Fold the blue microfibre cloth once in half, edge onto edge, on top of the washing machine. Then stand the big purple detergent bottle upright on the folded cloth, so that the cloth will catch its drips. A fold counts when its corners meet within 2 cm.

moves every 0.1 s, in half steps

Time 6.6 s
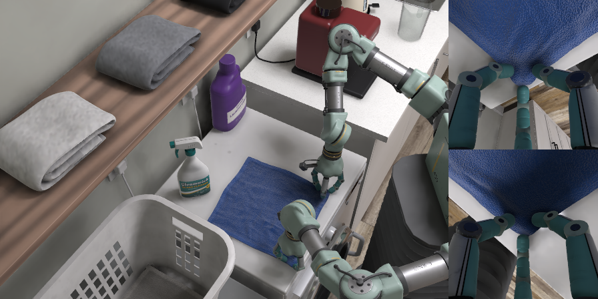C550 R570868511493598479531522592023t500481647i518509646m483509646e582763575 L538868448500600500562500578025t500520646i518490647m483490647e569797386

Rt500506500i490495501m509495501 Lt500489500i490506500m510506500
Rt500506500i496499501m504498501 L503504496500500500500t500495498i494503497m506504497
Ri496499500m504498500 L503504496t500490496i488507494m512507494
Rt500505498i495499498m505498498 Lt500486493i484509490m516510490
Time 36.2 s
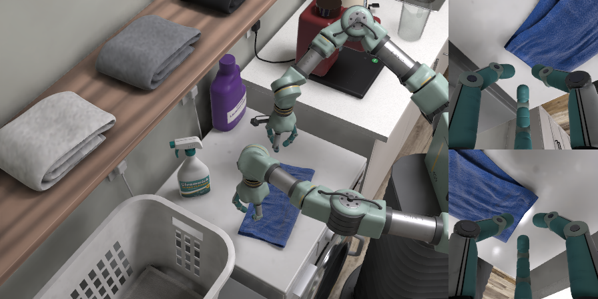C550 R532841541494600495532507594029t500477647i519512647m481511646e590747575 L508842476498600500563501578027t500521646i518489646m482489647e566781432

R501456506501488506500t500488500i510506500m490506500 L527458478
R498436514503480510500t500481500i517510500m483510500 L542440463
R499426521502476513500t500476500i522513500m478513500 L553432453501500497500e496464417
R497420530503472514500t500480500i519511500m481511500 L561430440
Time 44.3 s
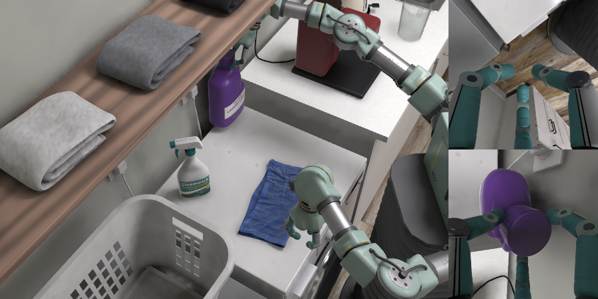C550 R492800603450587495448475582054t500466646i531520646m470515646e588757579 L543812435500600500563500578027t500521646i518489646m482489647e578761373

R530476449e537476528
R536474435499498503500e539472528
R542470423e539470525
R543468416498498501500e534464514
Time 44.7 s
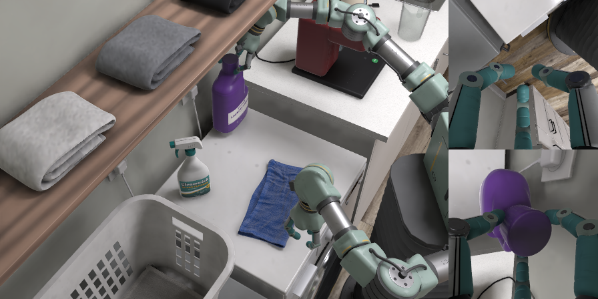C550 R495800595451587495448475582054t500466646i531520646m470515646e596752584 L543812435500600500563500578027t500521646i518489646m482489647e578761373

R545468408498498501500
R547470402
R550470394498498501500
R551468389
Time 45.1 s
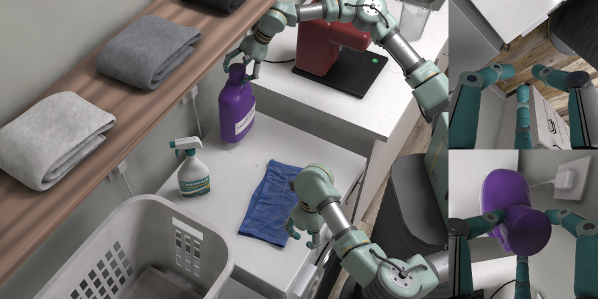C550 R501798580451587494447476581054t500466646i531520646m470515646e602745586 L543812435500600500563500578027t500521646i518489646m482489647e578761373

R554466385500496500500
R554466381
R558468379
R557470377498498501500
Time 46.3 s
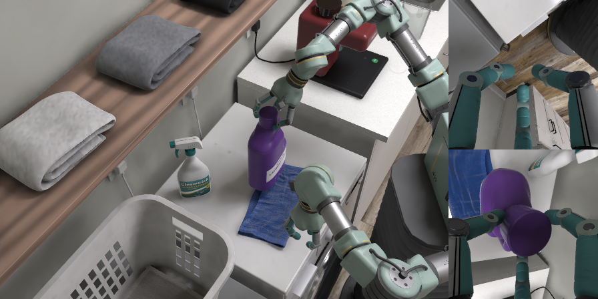C550 R524794524454589493444477580054t500466646i531520646m470515646e603732575 L543812435500600500563500578027t500521646i518489646m482489647e578761373

R546492401e462500461
R543498409e461504459
R540504419e460510464
R535512431e461514466
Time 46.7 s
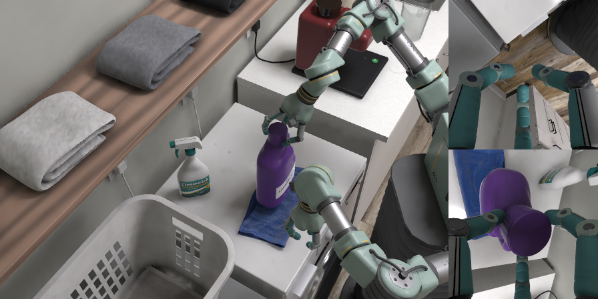C550 R529796510454589493443477579054t500466646i530520646m470515646e598732570 L543812434500600500563500578027t500521646i518489646m482489647e578761373

R527520451e466514472
R520524468e473514478
R513522482e479514486
R510516493e484512490
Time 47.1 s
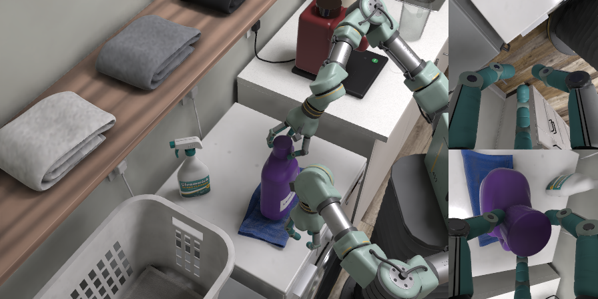C550 R532801503454589493443477579054t500466646i530521646m470515646e594734567 L543812434500600500563500578027t500521646i518489646m482489647e578761373

R508510498e487512493
R506516499500500500500t500529488i470480484m535482481e488510495
R506510499t500510497i489493497m513493496
Rt500499500i500500501m499500500
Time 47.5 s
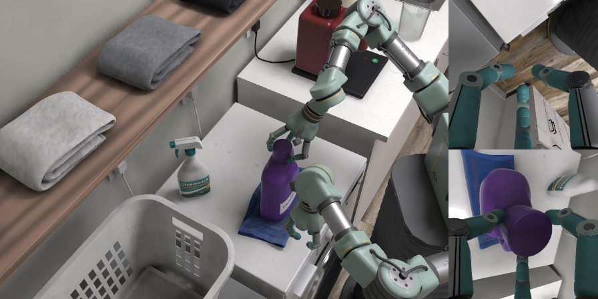C550 R532804503454588493443477579055t500465646i531521646m470516646e593735567 L543812434500600500563500578027t500521646i518489646m482489647e578761373

Rt500498500i501501500m498500500
Rt500497500i502501500m497501500
Rt500497500i502502500m497502500
Rt500488500i510505500m489508500
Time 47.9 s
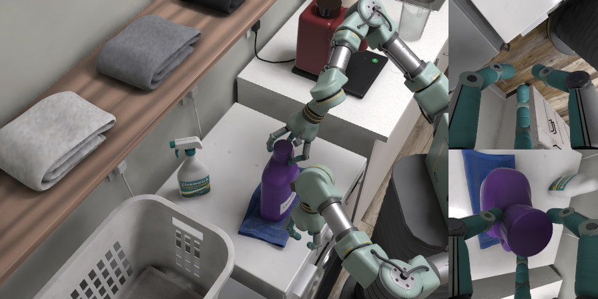C550 R532805503454589493443477579062t500461647i534523647m467517647e592735567 L543812434500600500563500578027t500521646i518489646m482489647e578761374

Rt500487500i511504500m488508500
Rt500490500i508502500m491507500
Rt500496500
R504494498
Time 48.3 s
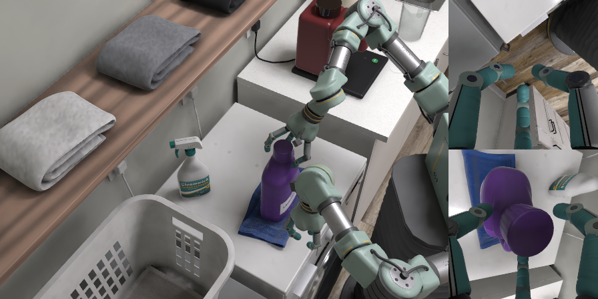C550 R532805503454589493443477579085t500449647i543526647m456525647e592735567 L543812434500600500563500578027t500521646i518489646m482489647e578761374

R509474500
R519450502
R534426505
R551416508
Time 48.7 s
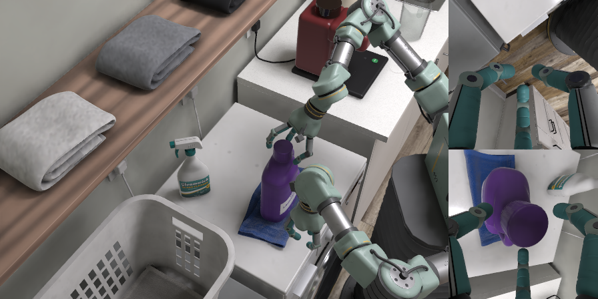C550 R534800503454589493443477579085t500449647i543526647m456525647e595732567 L543812434500600500563500578027t500521646i518489646m482489647e578761374

R565418510
R575430511e551472521
R575450511e543482523
R566470511
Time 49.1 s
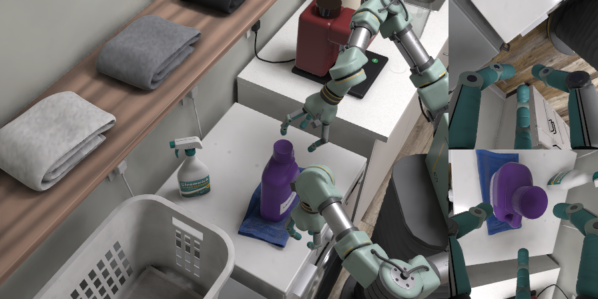C550 R545788505454589492443477579086t500449647i543526647m456525647e604727571 L543812434500600500563500578027t500521646i518489646m482489647e578761374

R547484508
hold
hold
hold
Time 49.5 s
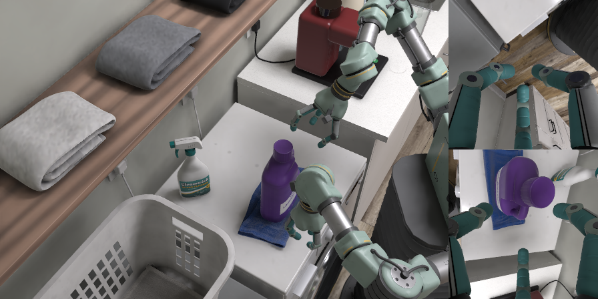C550 R550787506454589493443477579086t500449647i543526647m456525647e608726573 L543812434500600500563500578027t500521646i518489646m482489647e578761374

hold
hold
hold
hold
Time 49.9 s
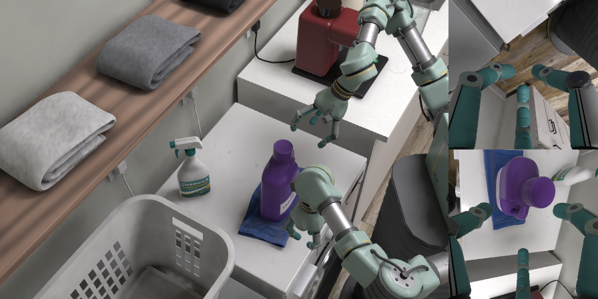C550 R550787506454589493443477579086t500449647i543526647m456525647e608726573 L543812434500600500563500578027t500521646i518489646m482489647e578761374

hold
hold
hold
hold
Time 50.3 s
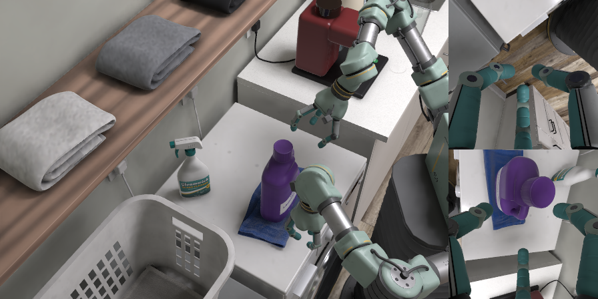C550 R550786506454589493443477579086t500449647i543526647m456525647e608726573 L543812434500600500563500578027t500521646i518489646m482489647e578761374

done
